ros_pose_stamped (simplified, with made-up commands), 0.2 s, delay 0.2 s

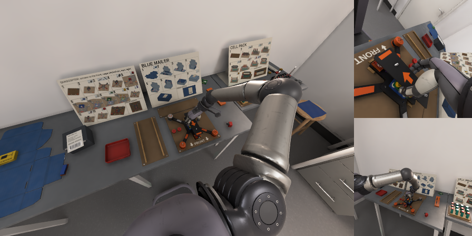R 441 -262 59, 1 0 -100, 2 100 0, 46, tips 13 7 104, 20 66 105, 6 66 106, -8 34 55. Base. Head -22 55. Camera 118 -29 665, 53 -21 -82, -38 -93 0
pose: {position: {x: 0.4411, y: -0.2615, z: 0.0594}, orientation: {x: 0.008, y: 1.000, z: 0.001, w: 0.003}}
gripper: {position: 0.0461}
thumb: {thumb_x: 0.0129, thumb_y: 0.0069, thumb_z: 0.1043}
index: {index_x: 0.0198, index_y: 0.0657, index_z: 0.1052}
middle: {middle_x: 0.0055, middle_y: 0.0655, middle_z: 0.1056}
ring: {ring_x: -0.0082, ring_y: 0.0339, ring_z: 0.0552}
base: {forward: 0.0000, left: 0.0000, turn_left: 0.000}
head: {pan: -0.385, tilt: 0.961}

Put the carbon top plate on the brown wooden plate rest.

pose: {position: {x: 0.4411, y: -0.2619, z: 0.0593}, orientation: {x: 0.007, y: 1.000, z: 0.001, w: 0.003}}
gripper: {position: 0.0296}
thumb: {thumb_x: 0.0129, thumb_y: 0.0159, thumb_z: 0.1043}
index: {index_x: 0.0198, index_y: 0.0618, index_z: 0.1052}
middle: {middle_x: 0.0056, middle_y: 0.0618, middle_z: 0.1043}
ring: {ring_x: -0.0082, ring_y: 0.0340, ring_z: 0.0518}
base: {forward: 0.0001, left: 0.0001, turn_left: 0.000}
